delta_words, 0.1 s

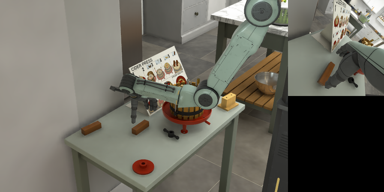R -29 986 1560, 0 100 2, 54 -2 84, 115, tips 20 -12 148, 27 124 149, 5 124 150, -16 124 145. Base. Camera 1072, -1 49 87, 100 2 0

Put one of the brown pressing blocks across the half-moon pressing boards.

R left 7 down 11 near 10 tipnear 1 cw 6t500500500m500500499 B500500500
